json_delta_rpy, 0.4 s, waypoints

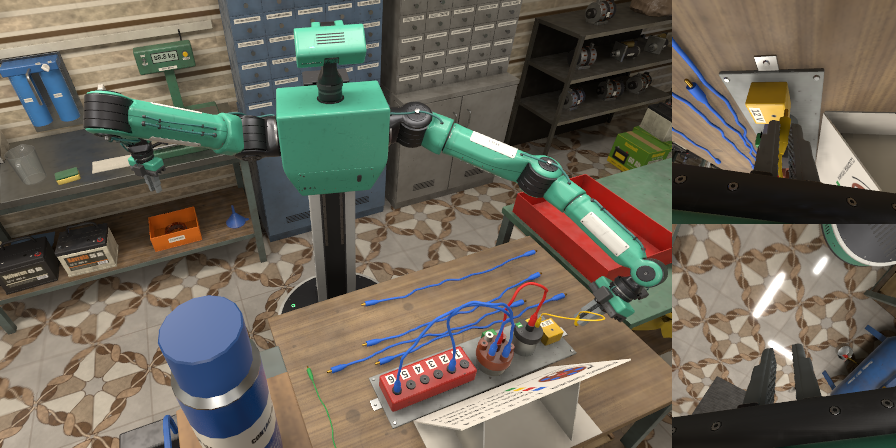R -38 -617 240, 1 0 -100, 50 87 0, 17. L 592 626 107, -1 -57 -82, 100 -2 0, 10. Base. Camera 1280 -98 1128, -76 6 -65, 11 99 -3

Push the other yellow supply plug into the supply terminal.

{"right": {"position": {"x": 0.0, "y": -0.1, "z": -0.1}}, "left": {"position": {"x": -13.6, "y": -49.1, "z": -10.6}, "rotation": {"roll": -10.1, "pitch": 0.2, "yaw": 0.7}, "grip": 0.00}}
